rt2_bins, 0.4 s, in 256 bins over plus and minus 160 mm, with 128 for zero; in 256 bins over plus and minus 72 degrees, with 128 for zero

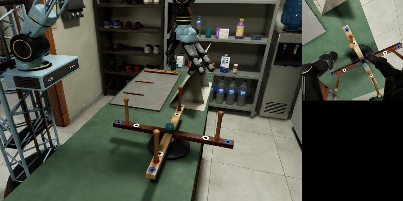R 817 -51 278, 3 -5 -100, 81 -58 5, 69, tips 0 -47 176, 30 124 157, 0 45 178, -30 124 158. Base. Camera 883 -958 574, -19 87 -45, 98 21 0

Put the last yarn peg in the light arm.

1 128 128 128 128 128 128 138 128 128 128 128 128 128 128 128 128 128 128 128 128 128 128
